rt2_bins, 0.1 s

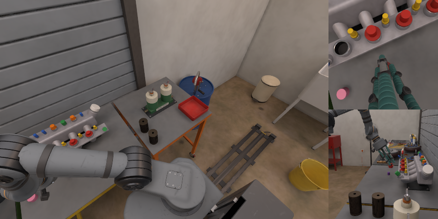R 547 387 945, 56 -10 -82, 23 -93 28, 27. Base. Camera 2 121 1712, 52 -40 -76, -61 -79 0

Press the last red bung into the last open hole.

0 132 138 142 127 129 134 254 128 128 128
